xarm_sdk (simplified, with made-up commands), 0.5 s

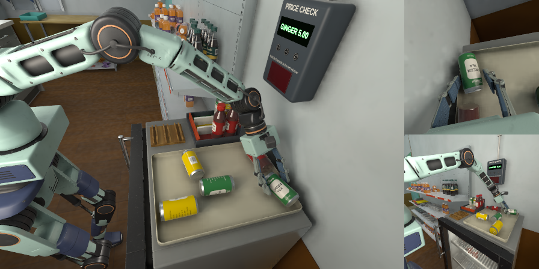R 765 -224 43, 32 -50 -80, -94 -27 -21, 66. Base. Camera 421 -515 536, 22 74 -64, 97 -25 5
arm.set_servo_cartesian([765.1, -223.7, 42.6, -165.4, -34.0, -82.4])
arm.set_gripper_position(405)
base.move(0.0, 0.0, 0.0)

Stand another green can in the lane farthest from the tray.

arm.set_servo_cartesian([766.0, -224.4, 40.6, -165.3, -34.0, -82.4])
arm.set_gripper_position(276)
base.move(-0.1, 0.0, 0.0)
